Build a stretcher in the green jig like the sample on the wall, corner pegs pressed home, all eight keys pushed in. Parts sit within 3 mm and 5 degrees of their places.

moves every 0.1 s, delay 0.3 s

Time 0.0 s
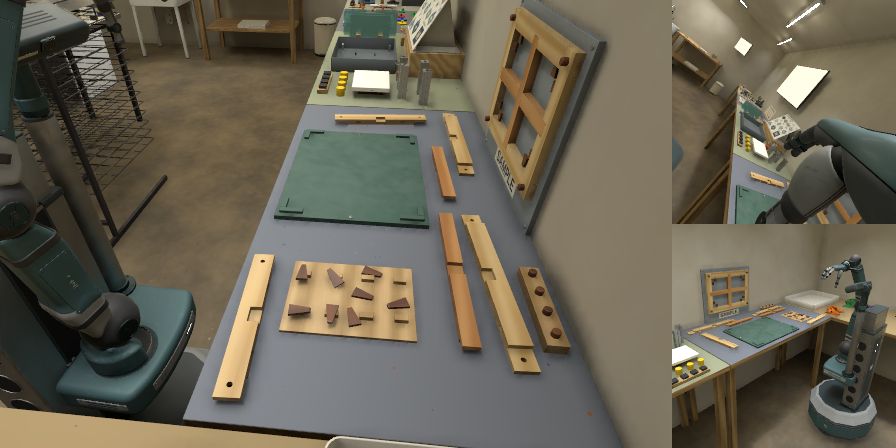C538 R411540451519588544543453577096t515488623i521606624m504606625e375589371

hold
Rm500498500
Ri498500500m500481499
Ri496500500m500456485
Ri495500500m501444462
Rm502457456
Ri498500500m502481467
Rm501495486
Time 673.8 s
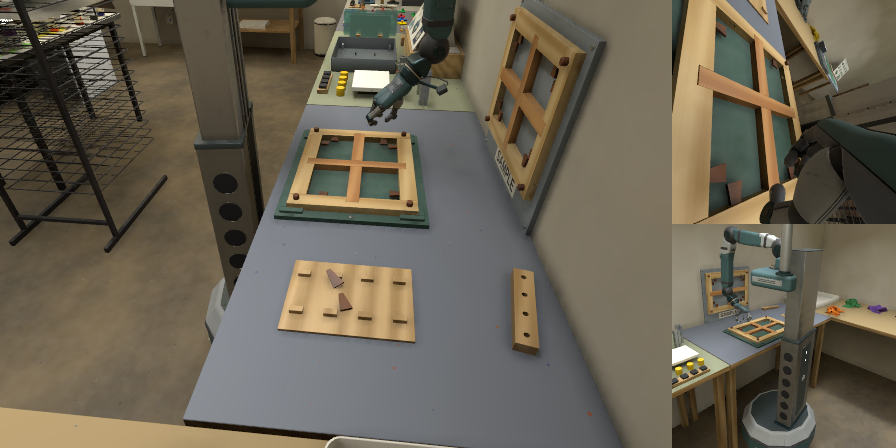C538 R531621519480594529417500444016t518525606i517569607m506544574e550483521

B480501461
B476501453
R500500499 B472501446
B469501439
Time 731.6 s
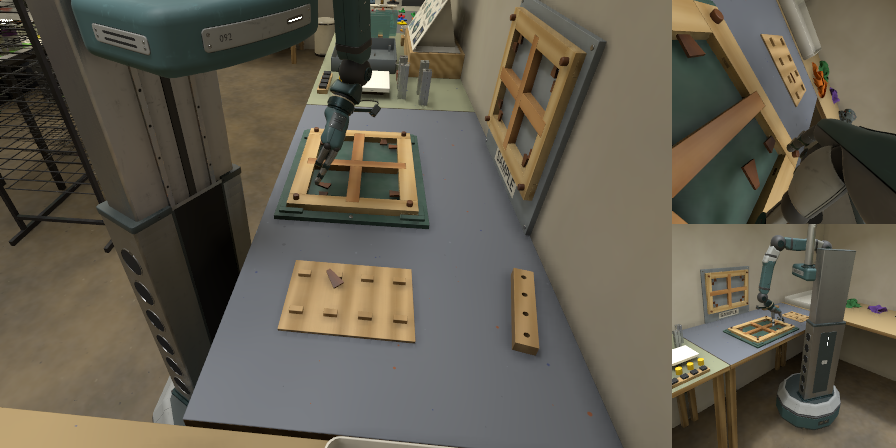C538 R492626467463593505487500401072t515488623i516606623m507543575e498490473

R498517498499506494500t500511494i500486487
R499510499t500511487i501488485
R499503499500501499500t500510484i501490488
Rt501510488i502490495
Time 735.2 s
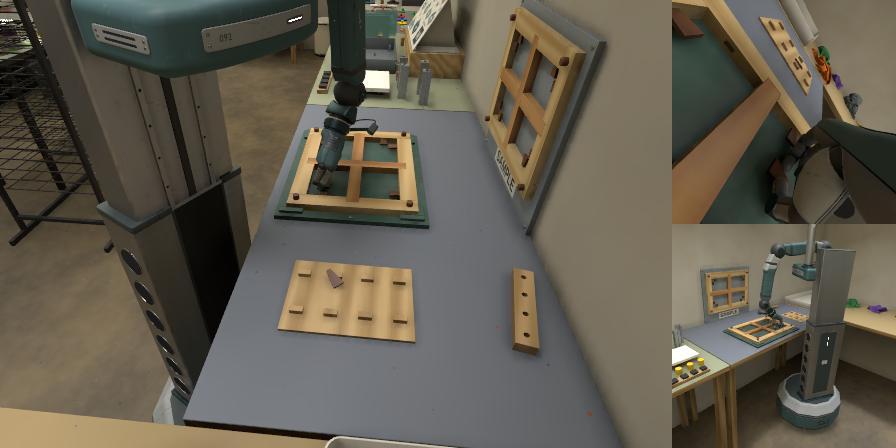C538 R492639465473596506478500403004t518533606i518559608m507543572e497501474

R500492500
R500486500t500506497i501493497m500500497
R500481500t500505498i501495498m500500497
R500486499t499503498i500497499m500500497
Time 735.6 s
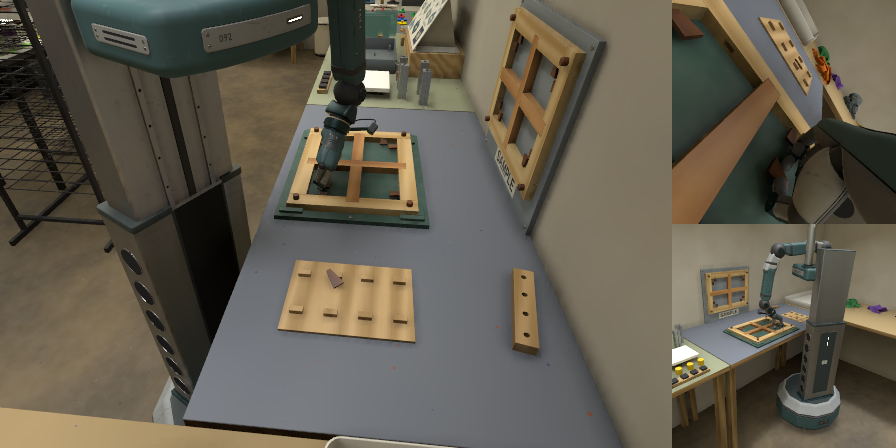C538 R492638465473596506478500403003t518533606i519558608m506543568e497500474

R500494499500500500500m500501499
Rt500502499
Rm500501502
R500499500m500500502
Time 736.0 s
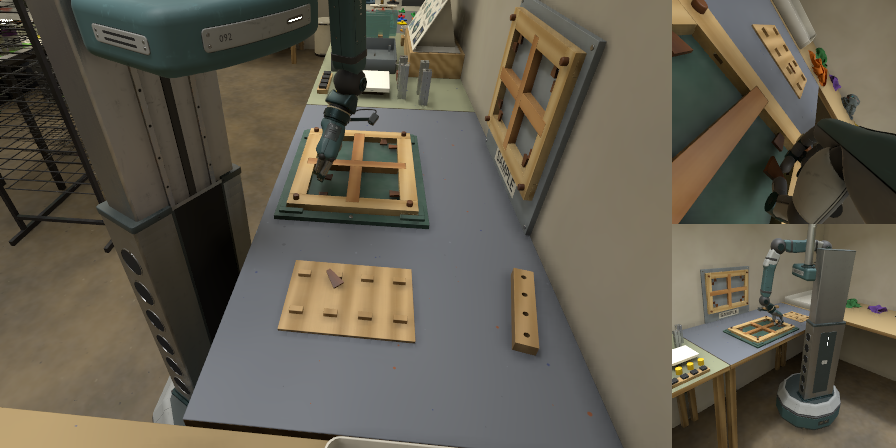C538 R492632465473596506478500403003t518533606i519558608m506543565e497494474

R498490497
R495478493
R486479481500499500500
R476487467500498501500
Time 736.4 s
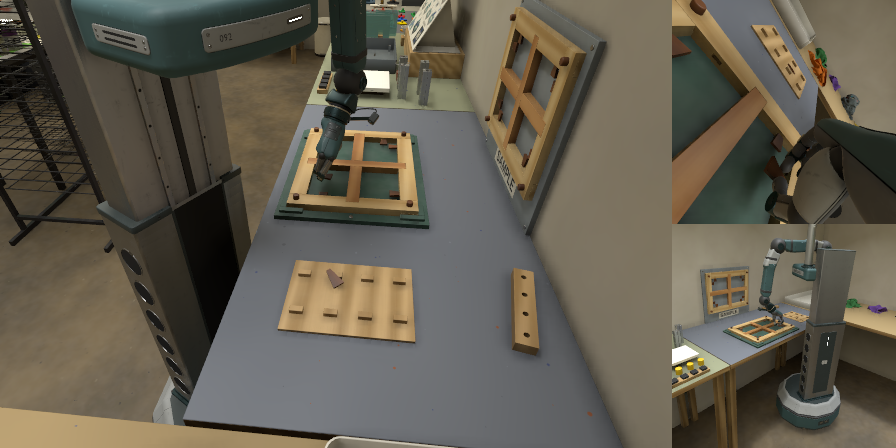C538 R492631465473596506478500403003t518533607i518558608m506544566e497492474

R471494459500497502500
R471499458500497502500
R479508468500498501500
R488515482
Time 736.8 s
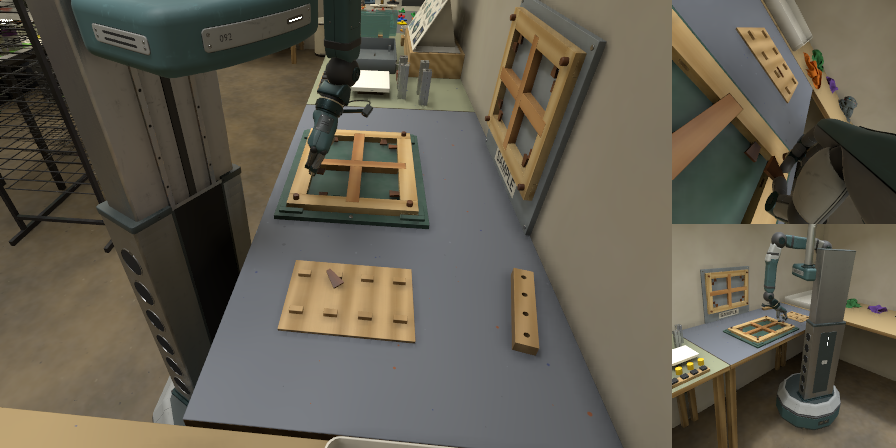C538 R486624458472596506479500402003t518533607i518558608m506544566e496485474

R495513493500499500500
hold
R500501500
hold
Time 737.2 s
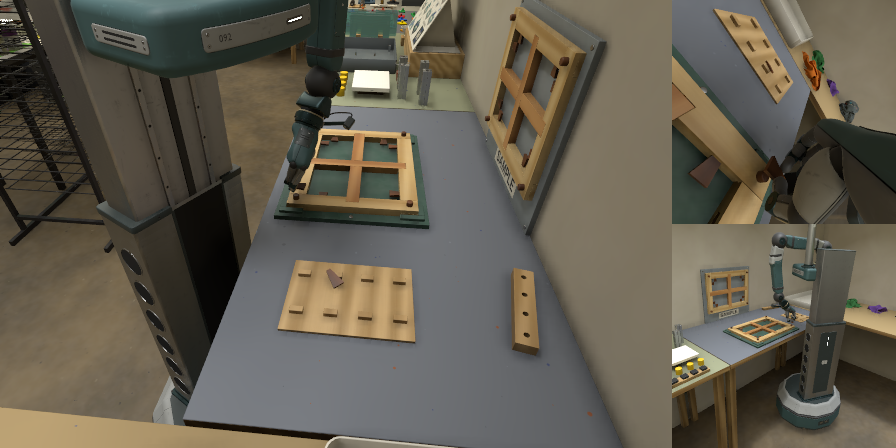C538 R476628444471596505482500402003t518533607i518558608m506544566e495489475

hold
R500502500
R500503499
R500504499499500501500
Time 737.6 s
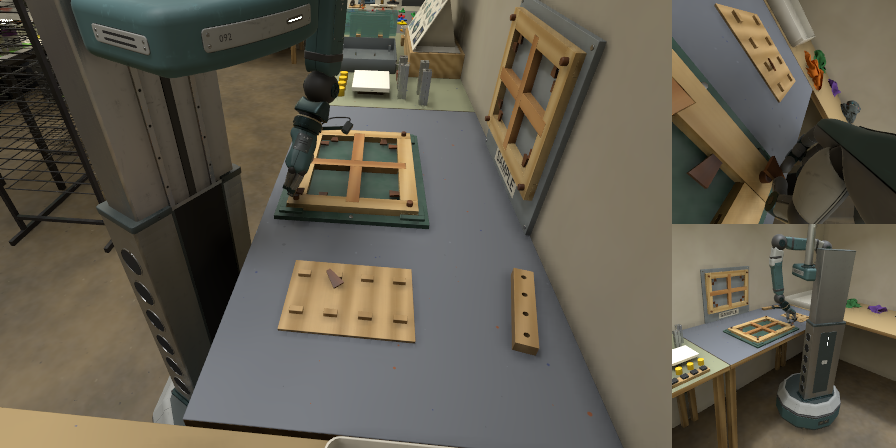C538 R476629444471595506483500402003t518533607i518558608m506544566e495489475

R500504499
R500503500500500500500
hold
hold
